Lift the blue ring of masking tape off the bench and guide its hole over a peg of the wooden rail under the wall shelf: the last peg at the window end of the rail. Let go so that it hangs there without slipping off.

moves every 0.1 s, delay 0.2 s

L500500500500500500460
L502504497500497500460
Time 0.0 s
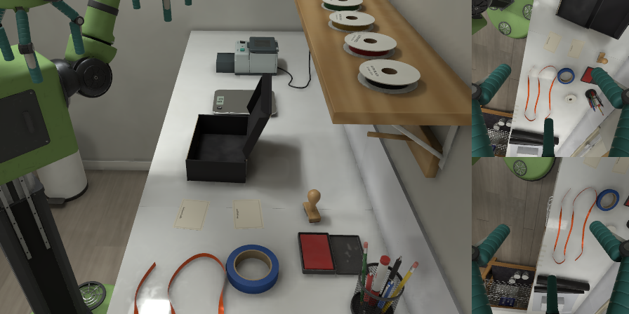C537 R431564391500600500572500570102e372542377 L467563451500600500572500569102e437542504

L505510493500492500460e509503500
L510519488500486500470e517506499
L514525483500482500500e523509498
L516529481500479500500e524510496
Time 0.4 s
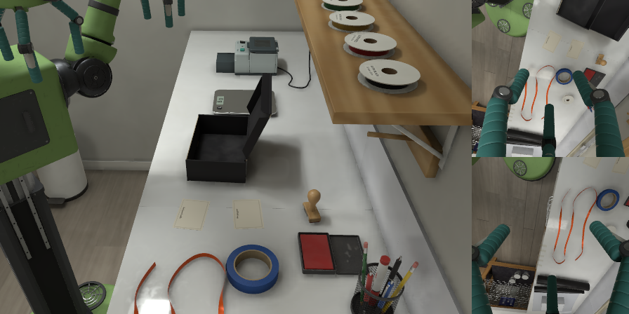C537 R431564391500600500572500570102e372542377 L468566448500600500565500576059e440543503

L515530480500478500500e525510495
L514531480499478500500e520508494
L514531481499478500500e516505493
L514531481499478500500e516506492
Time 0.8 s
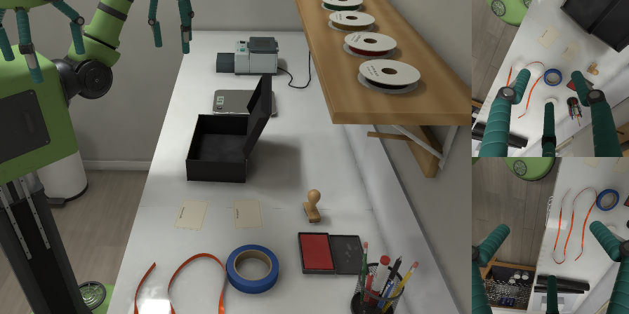C537 R431564391500600500572500570102e372542377 L474576442500600500545500589059e447545502

L514531482500477500500e517507491
L514531482500478500500e519509490
L514532482500478500500e518509490
L514532482499478500500e519510490
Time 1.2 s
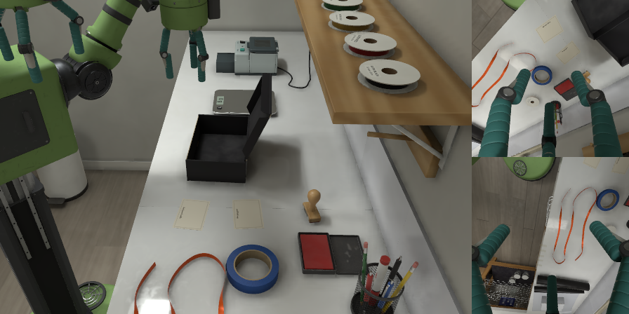C537 R431564391500600500572500570102e372542377 L479588435500600500517500598059e453547499

L513532483499478500500e518509489
L513532483499478500500e519511489
L512532484500478500500e515509487
L512533484500477500500e515509487
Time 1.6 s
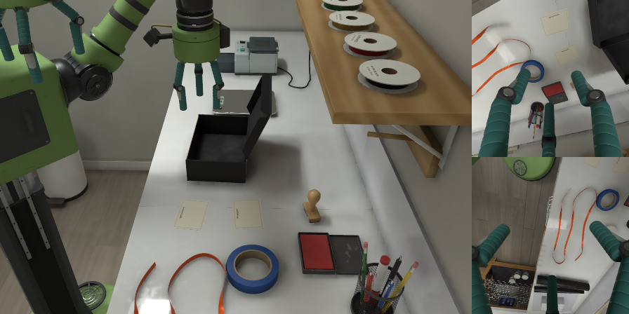C537 R431564391500600500572500570102e372542377 L484600428500600500489500599059e460551495

L512533484500477500500e515510487
L512534484499478500500e514509487
L512534485499478500500e515512487
L511534486500478499500e514512486
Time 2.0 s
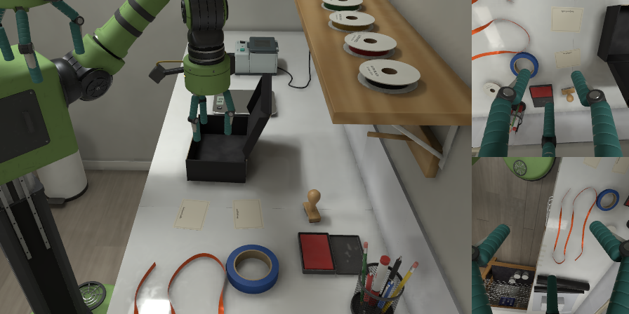C537 R431564391500600500572500570102e372542377 L489612422500600500460500592059e466554489

L511534486500478499500e514512485
L510535486499478500500e514514486
L510535486499478500500e513513485
L510536487499478500500e513515485
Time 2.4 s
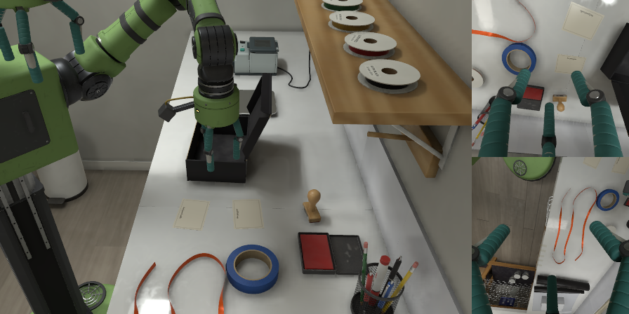C537 R431564391500600500572500570102e372542377 L493627416500600500433500574059e473560482

L510535488500478500500e513516485
L509536488500478500500e511515484
L508536488499478500500e509512483
L508537489499478499500e507510482
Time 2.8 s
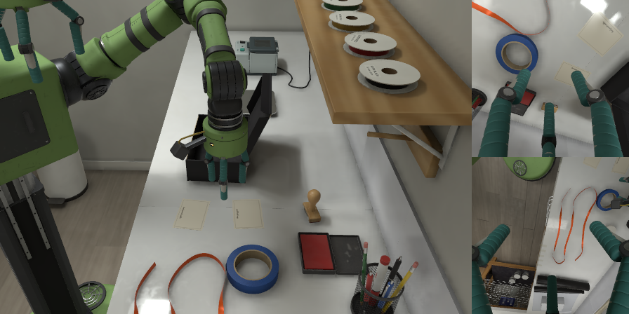C537 R431564391500600500572500570102e372542377 L497639412500600500416499555059e477564478

L508536490500477499500e509515484
L507536491500477500500e510519485
L507537491499478500500e509519485
L507535492499479500500
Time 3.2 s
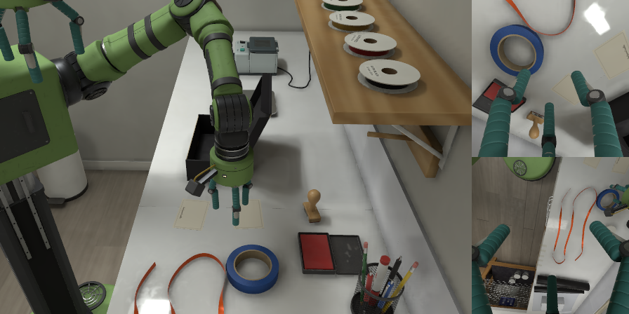C537 R431564391500600500572500570102e372542377 L500655407500600501403500524059e481571469

L505532493500481500500
L504526495500485500500
L502521496500488500500
L502513498499492499500
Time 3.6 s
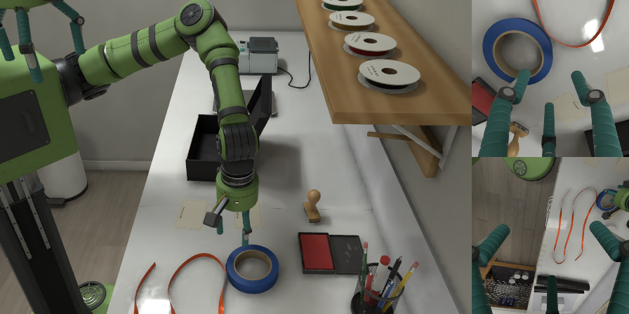C537 R431564391500600500572500570102e372542377 L502666405500600500400499502059e483575464

L501506499
hold
hold
hold
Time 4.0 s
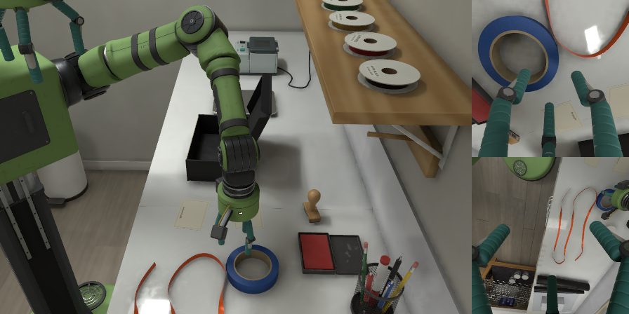C537 R431564391500600500572500570102e372542377 L503670404500600500400500492059e484577461

L501508501
L502517503
L502523504501500501500
L502523503
L501519501
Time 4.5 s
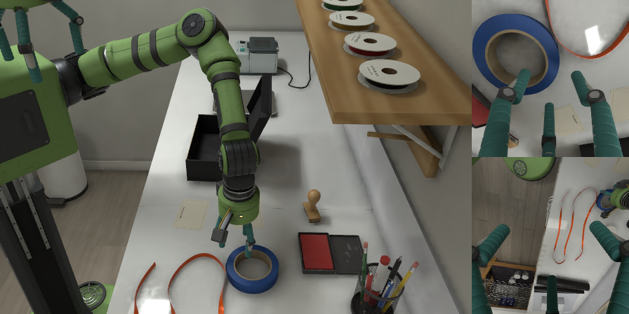C537 R431564391500600500572500570102e372542377 L503674405500600500400500492059e484579461

L500514500
L500507500
hold
L500501500
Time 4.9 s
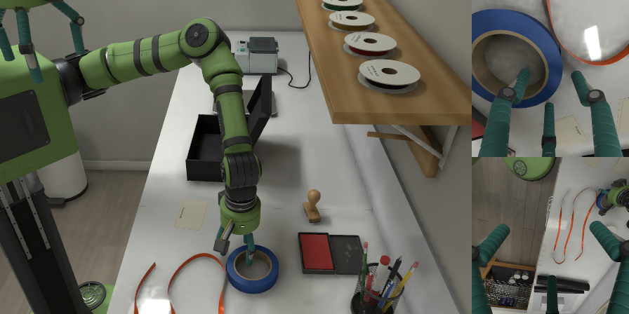C537 R431564391500600500572500570102e372542377 L503681405499600501400499492059e485582459

hold
hold
L500500500500501500460
L500500500500501500460
L500500500500500500460
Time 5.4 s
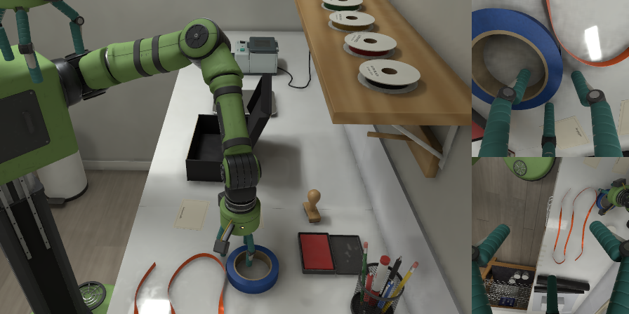C537 R431564391500600500572500570102e372542377 L503681405500600500400500492059e485583458

L500500500500500500467
hold
hold
L500498500
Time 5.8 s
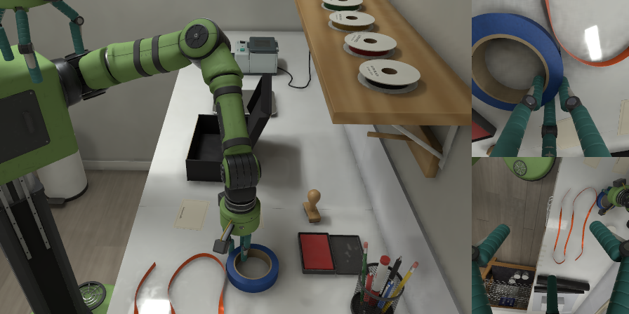C537 R431564391500600500572500570102e372542377 L503681405500600500400500493021e485583458

L501490500498498497500
L502481500497496494500
L503472500494493489500e495480520
L504468500492491485500e496483526
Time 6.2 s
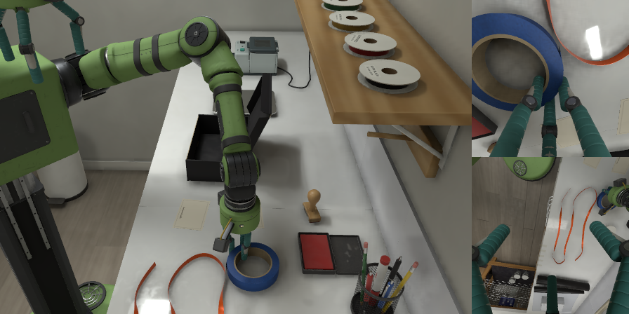C537 R431564391500600500572500570102e372542377 L504679405502600499400502492021e485582459

L506466499490490483500e496484528
L508467499490490483500e495486525
L510467500491490483500e495489522
L512468500491490482500e494489517
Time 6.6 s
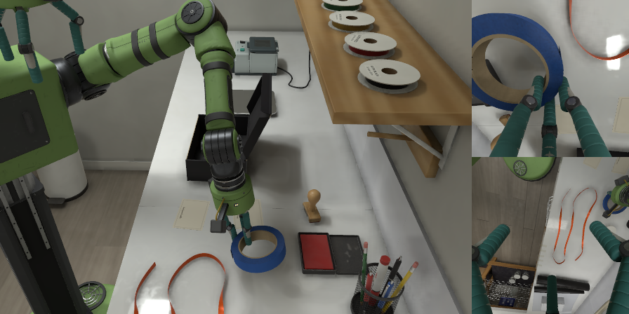C537 R431564392500600500572500570102e372542377 L505668405521597490404519480021e483575467

L513467500491489482500
L514468501491489482500
L515468502491489482500e495492510
L517469502491490482500e500502512
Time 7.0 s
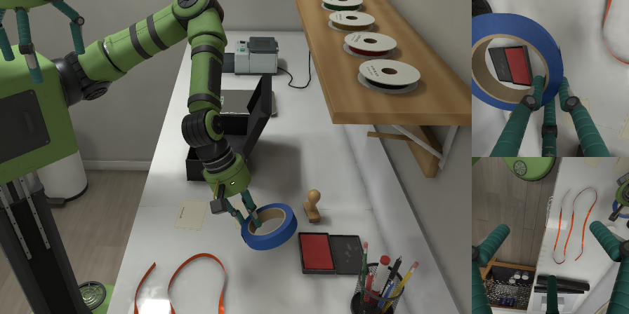C537 R431564391500600500572500570102e372542377 L510656405544588484414536464021e481570474

L519470502490490482500e501504510
L520471503490489482500e500501505
L521472503490489482500
L521472503491489482500
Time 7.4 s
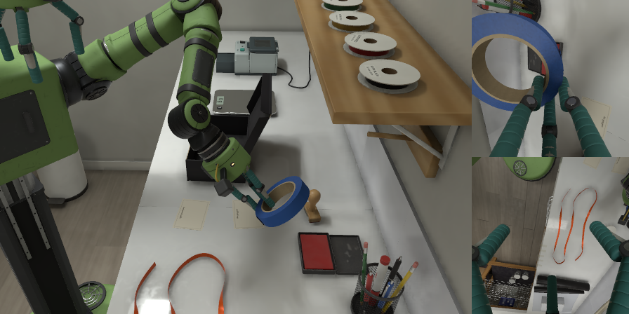C537 R431564391500600500572500570102e372542377 L516644406566573481430549448021e480569478

L522473503491490482500
L524474503491490482500
L526476504491490482500
L527478504491489482500
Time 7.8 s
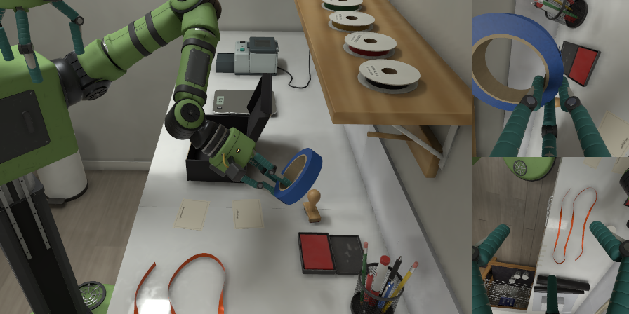C537 R431564391500600500572500570102e372542377 L524634407583554484451556433021e480569478

L528480503491489482500
L529483503491490482500
L528486502492491483500
L525491503492492485500
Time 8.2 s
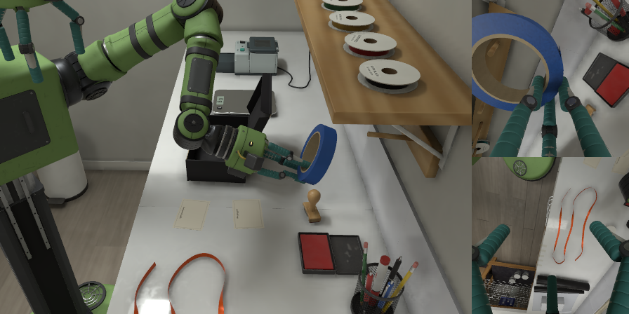C537 R431564391500600500572500570102e372542377 L535625409595531491474556421021e481570474

L520495502494493488500
L515498502495495491500
L508499500
L503499500499499498500
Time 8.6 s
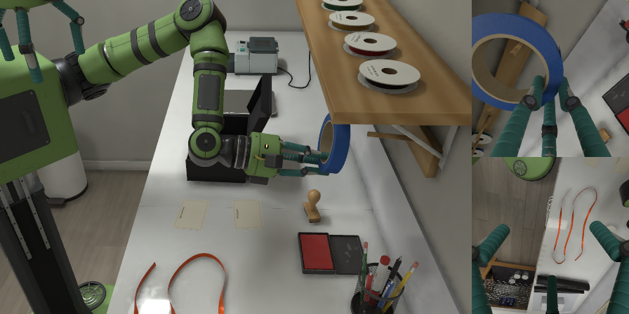C537 R431564391500600500572500570102e372542377 L544622410599513499492551415021e482574468

hold
hold
hold
L511501503
L523502505
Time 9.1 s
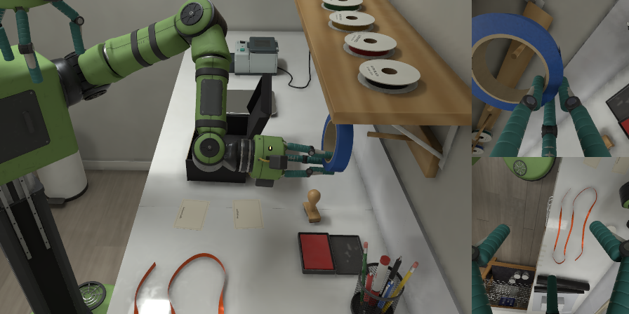C537 R431564391500600500572500570102e372542377 L545622410599510500495550414021e483575466

L537503508
L545505508
L550507508
L549508506
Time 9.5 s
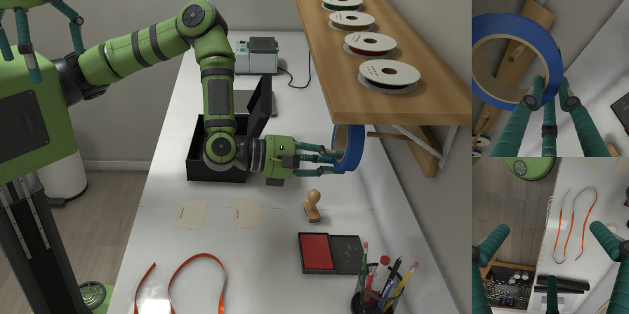C537 R431564391500600500572500570102e372542377 L553623411599510500495550414021e484576467

L540511504
L529513502
L515513500
L506511500
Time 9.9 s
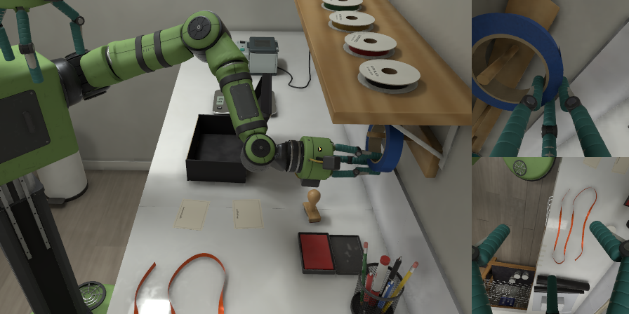C537 R431564391500600500572500570102e372542377 L571626413599510501496550414021e486582465

L500507499
hold
hold
hold
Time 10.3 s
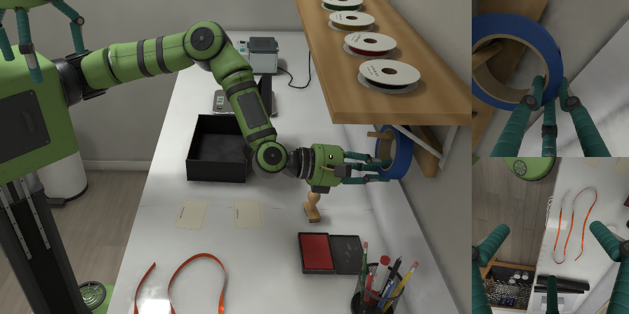C537 R431564391500600500572500570102e372542377 L575630414599510500495550414021e487586463

L500500500500500500538
hold
hold
hold
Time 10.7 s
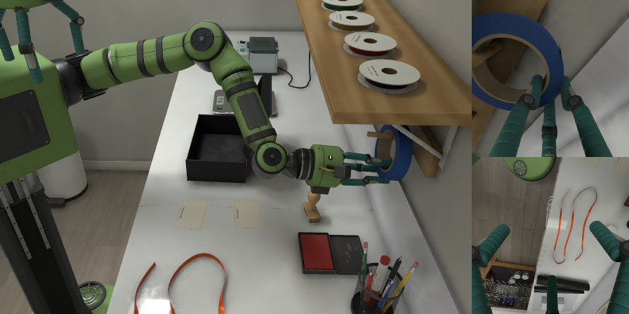C537 R431564391500600500572500570102e372542377 L575630413599510500495550414033e487586463

hold
hold
L496500500
L487498500
L474497500
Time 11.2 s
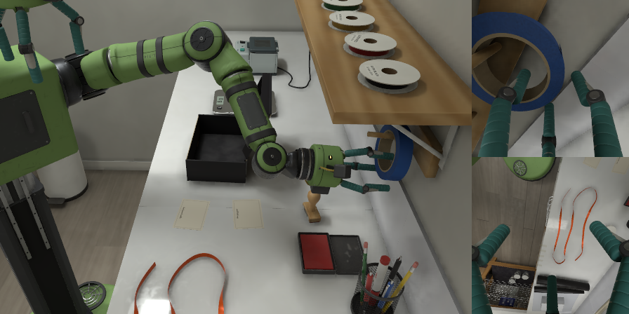C537 R431564391500600500572500570102e372542377 L574630413599510500495550414059e487586463

L461495500
L452495501
L449494501
L453495501
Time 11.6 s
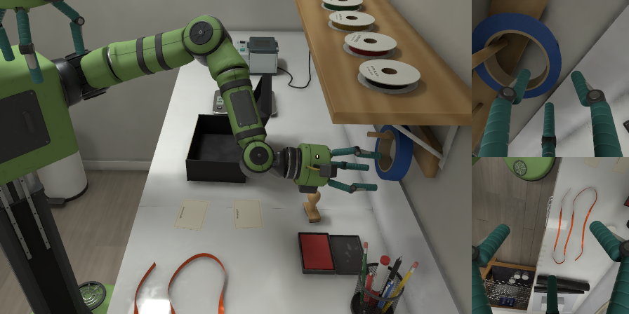C537 R431564391500600500572500570102e372542377 L566629413599510500495550414059e486583465

L460496500
L472497500
hold
L496499500
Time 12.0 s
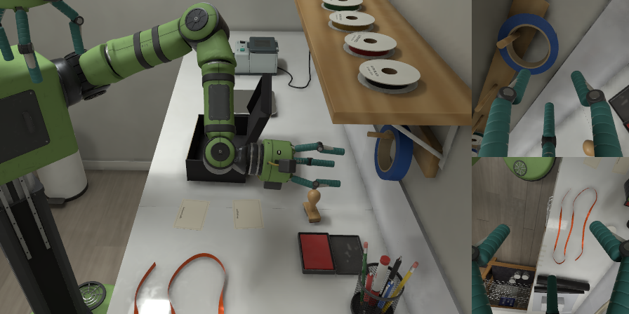C537 R431564391500600500572500570102e372542377 L547627414599510500495550414059e484577468

hold
hold
hold
hold
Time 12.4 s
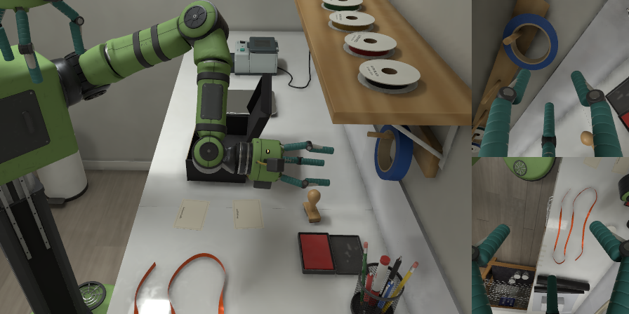C537 R431564391500600500572500570102e372542377 L545627414599510500495550414059e484577468

hold
hold
hold
hold
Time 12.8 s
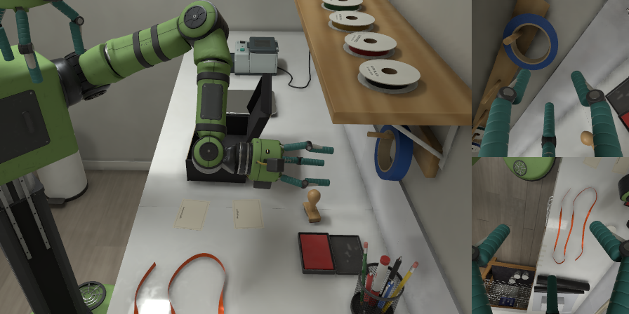C537 R431564391500600500572500570102e372542377 L545627414599510500495550414059e484577468

hold
hold
hold
hold
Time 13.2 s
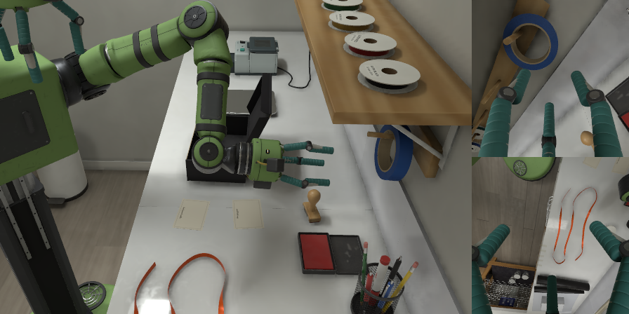C537 R431564391500600500572500570102e372542377 L545627414599510500495550414059e484577468

done
